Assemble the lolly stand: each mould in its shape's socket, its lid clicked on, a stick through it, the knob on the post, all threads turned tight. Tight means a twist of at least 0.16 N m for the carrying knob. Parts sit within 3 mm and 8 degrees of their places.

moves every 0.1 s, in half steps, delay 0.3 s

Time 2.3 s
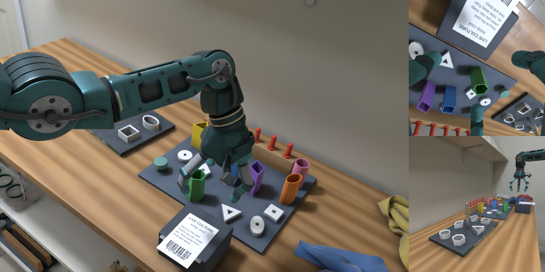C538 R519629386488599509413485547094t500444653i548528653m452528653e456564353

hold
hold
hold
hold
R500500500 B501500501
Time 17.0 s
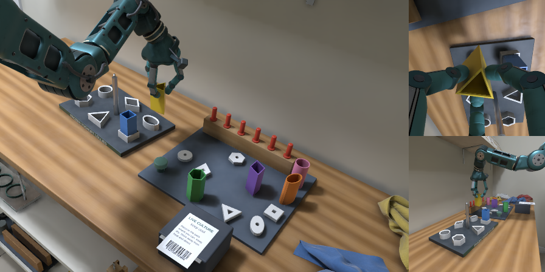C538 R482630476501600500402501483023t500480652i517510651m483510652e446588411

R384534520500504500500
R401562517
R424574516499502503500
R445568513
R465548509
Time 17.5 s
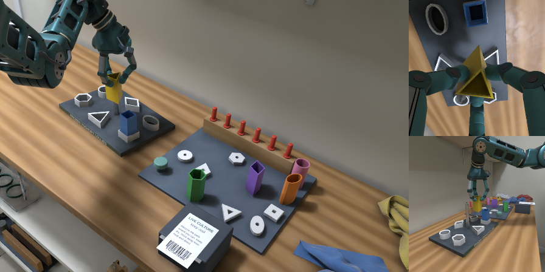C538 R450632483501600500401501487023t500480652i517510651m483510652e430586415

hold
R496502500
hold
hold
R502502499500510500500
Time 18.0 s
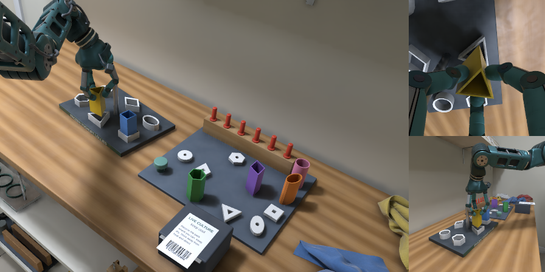C538 R439645486500600500401500487023t500480652i517510651m483510652e424584417

R502502499500520500500
R500502500498524501500
R500502500498522501500
R500504500
R500506500500504500500
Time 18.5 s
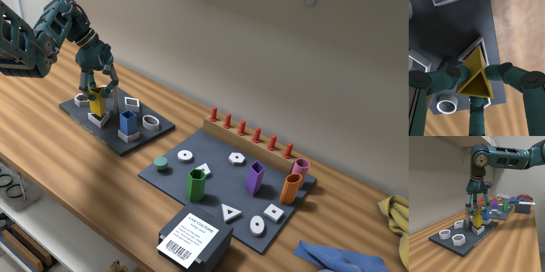C538 R439645485500600500400500497023t500480652i517510651m483510652e424583418

R500508500
R500510500
R499512498
R500514500
R500518500
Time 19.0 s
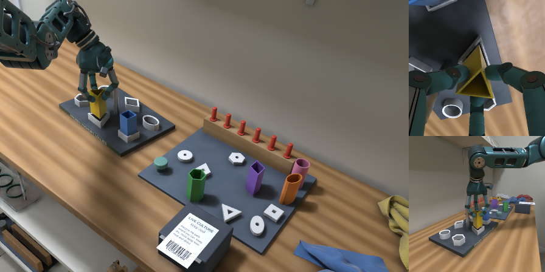C538 R439647485499600499400499505023t500480652i517510651m483510652e424580421

R500520500
R501520497
R500516500
Ri491493496
Ri491493496
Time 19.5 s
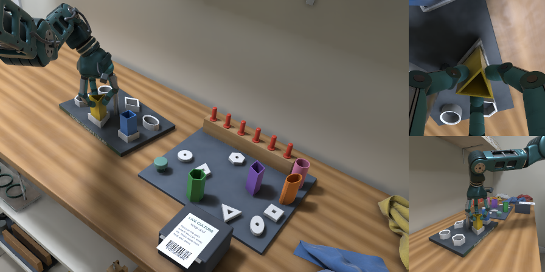C538 R439651485499600499400499505023t500480652i517510651m483510652e424579422

Ri491493496
Rt500508497i491493496m511493495
Rt500506498i493495497m508495496
Rt500502499i498498499m503498499
R500502500t500499500i501500500m499500500
Rt500499500i501501500m499501500
Rt500498500i502501500m498501500
Rt500498500i502501500m498501500
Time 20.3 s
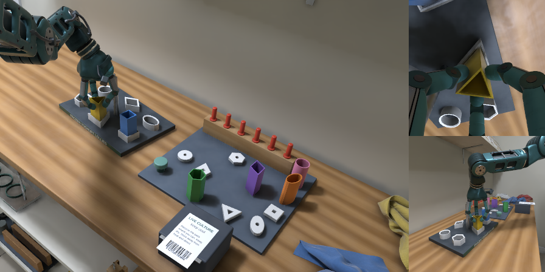C538 R439653485499600499400499505024t500480652i517510652m482510652e424578422

Rt500494500i505503500m495503500
Rt500490500i509505500m491505500
hold
Rt500494500
Ri503502500
hold
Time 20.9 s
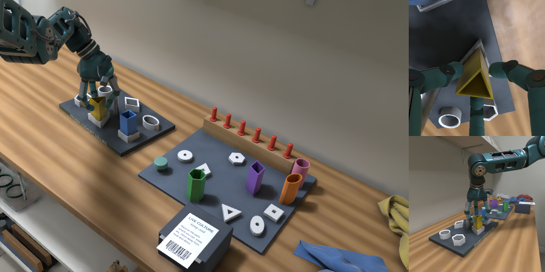C538 R439653485499600499400499505041t500471652i524514652m475514652e424578423

R500496500
R500474500
R503452497
R516450486
R534464468500502500500
R562476442500504500500
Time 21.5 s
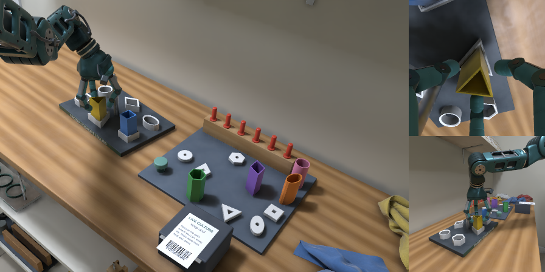C538 R439651485499600499400499505049t500467652i529517652m472516652e424579422

R589486420500508500500
R603496405498508501500
R605500402498508501500
R604502404499510498500
R603504405499512498500
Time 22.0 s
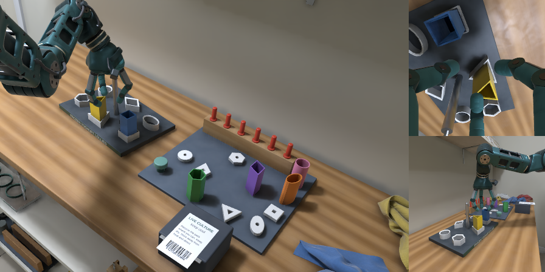C538 R451642474499600500400499508049t500467652i529517652m472516652e430591410

R603504405499512498500
R603504407499512498500
R603506407499514498500
R603506407499516498500
R602506409499518498500
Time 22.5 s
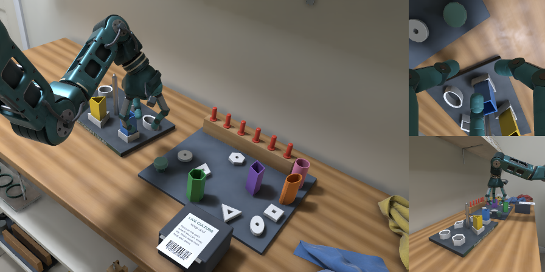C538 R478642448499600500401499517049t500467652i529517652m472516652e439602391

R596506414497520499500
R582504427499518498500
R563502444499514498500
R535502470499508498500
R511500491
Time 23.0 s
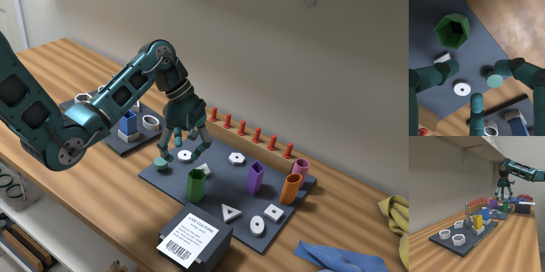C538 R505644423499600500405499532049t500467652i529517652m472516652e448605380

hold
hold
hold
hold
R500514500
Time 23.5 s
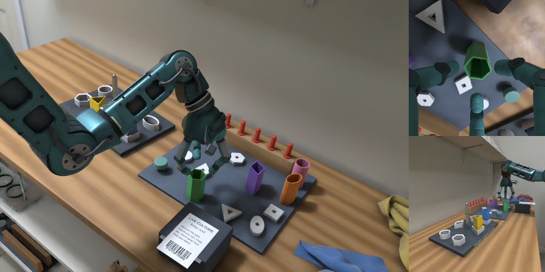C538 R513644415500600500407500538049t500467652i529517652m472516652e451604378

R498530501
R498538501
R498538501
R500532500
R500522500
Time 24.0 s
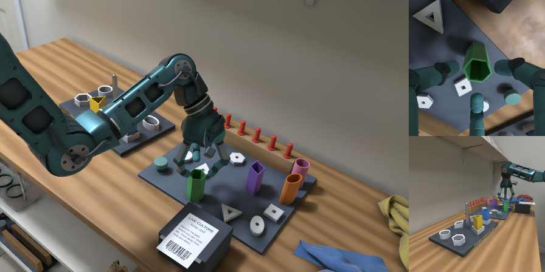C538 R513647416500600500407500538049t500467652i529517652m472516652e450605378

R500512500
hold
hold
hold
R500500500501498502500t500505500i496498500m504498500
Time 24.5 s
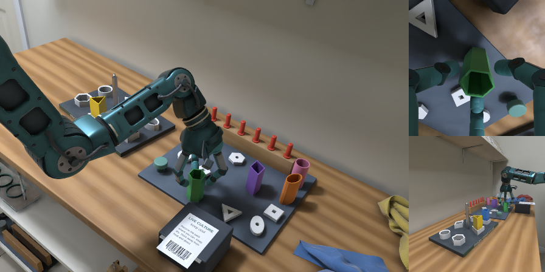C538 R513654416500600500407500538049t500467652i529517652m472516652e449605377

Rt500510500i491495500m509495500
R502498499500500500500t500511500i491495500m509495500
Rt500501500i499499500m501499500
Rt500503499i495497498m505497498
Rt500507496i490494495m510494495
Rt500509496i488493495m512493495
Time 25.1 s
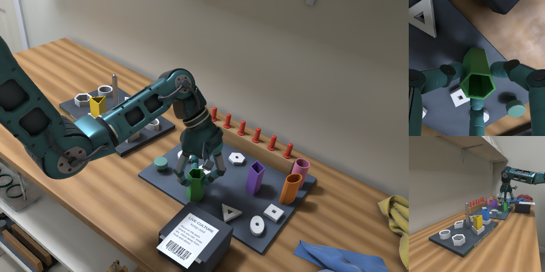C538 R513654416500600500407500537035t500475652i523513652m477513652e449605377

hold
R496488502500498500500
R492464506500496500500i490494496
R474450520500488500500
R450448539500476500500
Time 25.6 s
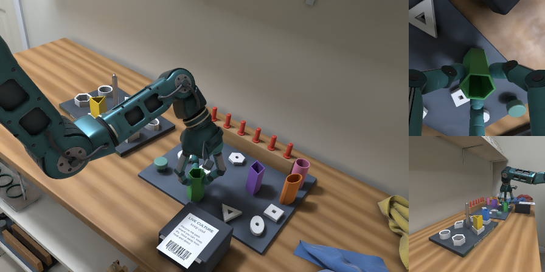C538 R513654416500600500407500537033t500475651i522513651m479512652e449605377

R426458554500466500500
R412468564500460500500
R406478569498456501500
R405486572499454503500
R409502571501456502500
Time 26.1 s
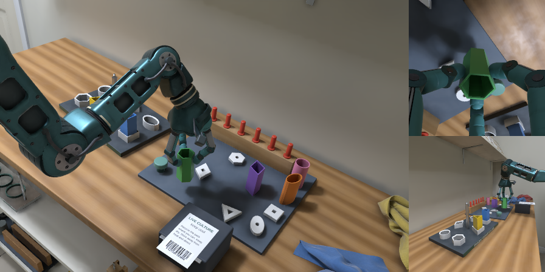C538 R503643423500600500402500522033t500475651i522513651m479512652e446606379

R419520568501458502500
R435534557501466502500
R456542543501476502500
R474538526503488501500
R491520510503496501500
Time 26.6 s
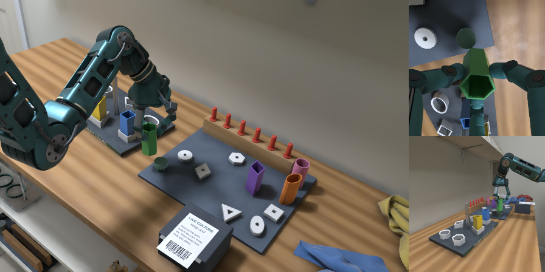C538 R480642442500600499402500482033t500475651i522513651m479512652e438606382

R500504500
hold
hold
R500500500
hold
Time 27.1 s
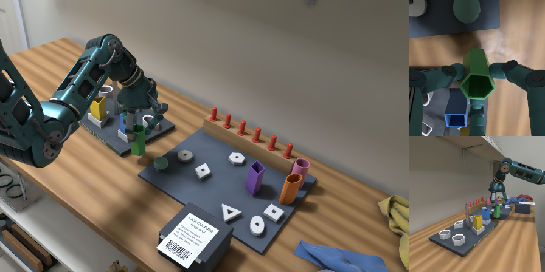C538 R473649449500600500404500471033t500475651i522513651m479512652e436606383

hold
R500498500e502508504
Re502514505
Re502520505
Re503524507
R500498500e504528509
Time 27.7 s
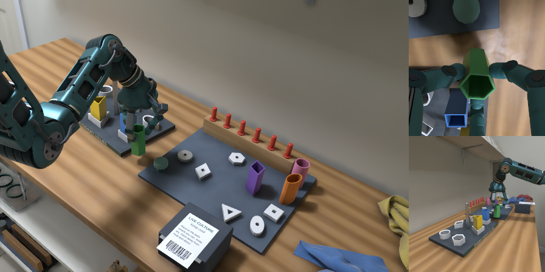C538 R473649448499600500404500471033t500475651i522513651m479512652e436607383

Re504530514
Re505534515
Re505536515
Re505536517
Re506534519
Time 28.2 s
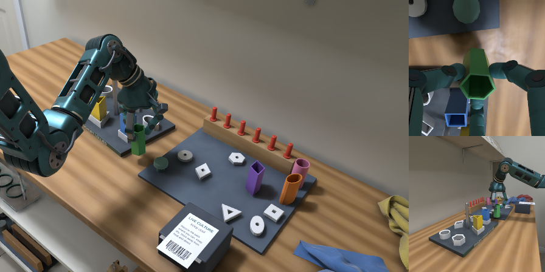C538 R473648449500600500404500471033t500475651i522513651m479512652e436614385

Re506534519
Re506532519
Re507530521
R500500500e506528519
Re505524517
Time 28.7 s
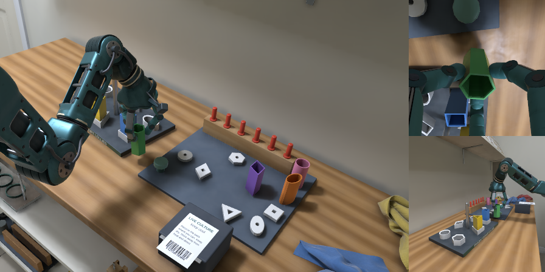C538 R473649448500600500404500471033t500475651i522513651m479512652e438623389

Re505520515
R500502500e503516512
Re504512509
hold
hold
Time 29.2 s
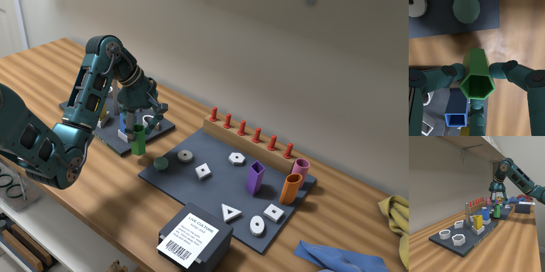C538 R473649448500600500404500471033t500475651i522513651m479512652e439630393

hold
hold
R474496505500490500500
R444488511500482500500
R417482521500474500500
R403482532500466500500
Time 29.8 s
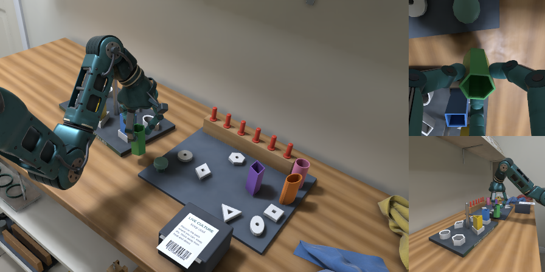C538 R473649449500600500404500471033t500475651i522513651m479512652e440632394

R396484546500462500500
R394488557500460500500
R395490565500460500500
R399492568500462500500
R404492575501466502500
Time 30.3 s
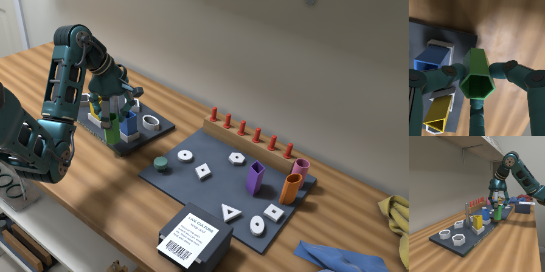C538 R452645456500600500415500448033t500475651i522513651m479512652e431631398

R414492583501470502500
R437494602501476502500
R463496615501484502500
R485502616503490501500
R495508609503494501500
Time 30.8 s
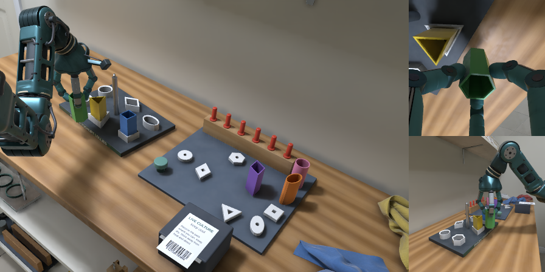C538 R426642475501600499437500423033t500475651i522513651m479512652e420623409

R501514591503496501500
R503514573
R505510541
hold
hold
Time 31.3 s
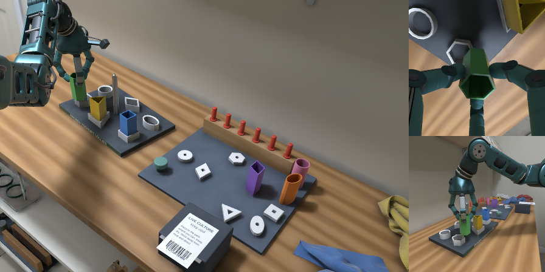C538 R421644503500600498445499416033t500475651i522513651m479512652e418603426

hold
R503500501502500499500
hold
R503502501500502500500
R503504501497508503500
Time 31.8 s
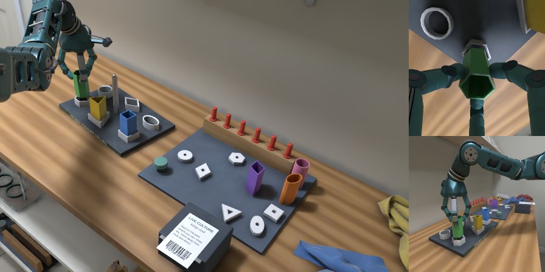C538 R422645508500600499445500416033t500475651i522513651m479512652e418598429

R503506501495510504500
R503508501
R502512499
R500514500
R500516500t500507498i490493495
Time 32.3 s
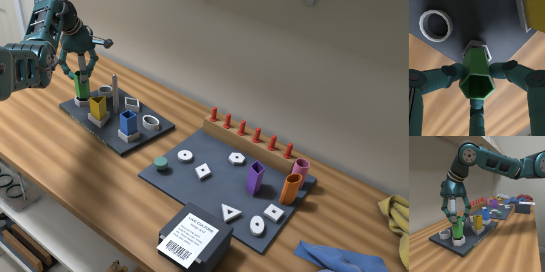C538 R422646509499600498442498419033t500475651i522513651m479512652e419596430

R500518500
R500520500
R500518500
R500512500
hold
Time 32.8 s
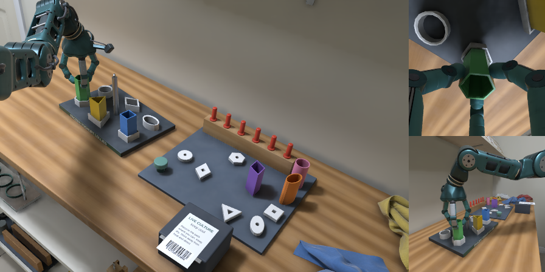C538 R422650509499600498441497419033t500475652i522512651m479512652e419597430

hold
Rt500505498i492495497m508495496
Rt500502499i497498499m503498499
Rt500499500i501500500m499500500
Rt500499500i501501500m499501500
Rt500498500i501501500m498501500
Rt500498500i502501500m498501500
